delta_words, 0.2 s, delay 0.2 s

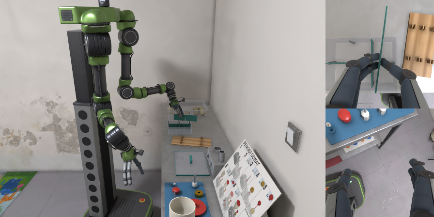R -145 755 1041, 25 91 -34, -37 -24 -90, 126, tips 0 -75 146, 12 74 147, -12 74 147. L 133 741 1784, 43 90 1, -11 6 -99, 0, tips 0 8 144, 12 -6 146, -12 -6 146. Base. Camera 1672, 0 36 93, 100 1 0

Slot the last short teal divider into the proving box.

R right 0i500500500m500500500 L left 35 down 6 away 110 tipaway 1 ccw 4 open 1t500480489i500515492m500515493 B500500500
